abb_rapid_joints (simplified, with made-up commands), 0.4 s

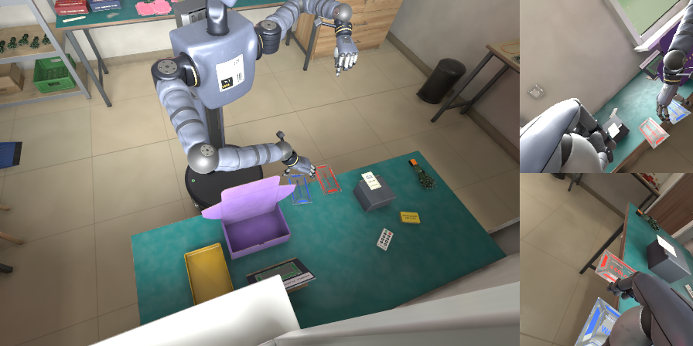R joints 81 17 -108 93 62 -37 29, 497 72 814, -2 -2 -100, 50 87 -2, 96, tips 15 -12 123, 21 104 125, 4 106 125, -12 107 122, -28 104 102. L joints 88 115 -67 131 122 -51 -20, 366 354 1128, 28 -19 -94, -78 52 -34, 0, tips 21 -44 80, 18 -48 125, 6 -44 74, -10 -40 66, -22 -39 60. Torso joints 676. Base. Camera 837 -509 1784, -38 39 -84, 64 76 6
T_ROB_R: MoveAbsJ [80.8,17.2,-107.5,92.8,62.2,-37.5,29.3], v10, fine, tool0;
T_ROB_R: g_MoveTo 96.0;
T_ROB_R: Set_thumb [14.8,-12.4,122.9];
T_ROB_R: Set_index [20.7,103.7,124.9];
T_ROB_R: Set_middle [4.0,106.2,125.3];
T_ROB_R: Set_ring [-12.5,106.9,121.6];
T_ROB_R: Set_little [-27.9,104.0,102.5];
T_ROB_L: MoveAbsJ [87.7,114.8,-66.8,130.6,122.0,-50.6,-19.8], v10, fine, tool0;
T_ROB_L: g_MoveTo 0.0;
T_ROB_L: Set_thumb [21.5,-43.7,80.5];
T_ROB_L: Set_index [17.7,-47.6,124.5];
T_ROB_L: Set_middle [5.8,-43.7,74.4];
T_ROB_L: Set_ring [-9.9,-40.5,66.2];
T_ROB_L: Set_little [-22.1,-38.7,59.8];
Set_torso [676.1];
Set_base [0.0,0.0,0.0];

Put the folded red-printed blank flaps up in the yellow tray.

T_ROB_R: MoveAbsJ [79.0,16.9,-108.1,91.3,61.3,-36.1,28.2], v40, fine, tool0;
T_ROB_R: Set_thumb [14.7,-12.1,123.0];
T_ROB_R: Set_index [20.9,106.1,123.9];
T_ROB_R: Set_middle [3.9,106.6,124.9];
T_ROB_R: Set_ring [-12.4,107.1,121.5];
T_ROB_R: Set_little [-27.8,104.1,102.5];
T_ROB_L: MoveAbsJ [87.7,114.7,-66.8,130.6,122.0,-50.6,-19.7], v10, fine, tool0;
T_ROB_L: Set_thumb [21.5,-43.9,80.6];
T_ROB_L: Set_index [17.2,-48.4,124.4];
T_ROB_L: Set_middle [5.8,-43.7,74.3];
T_ROB_L: Set_ring [-9.9,-40.7,66.6];
T_ROB_L: Set_little [-22.5,-39.0,59.2];
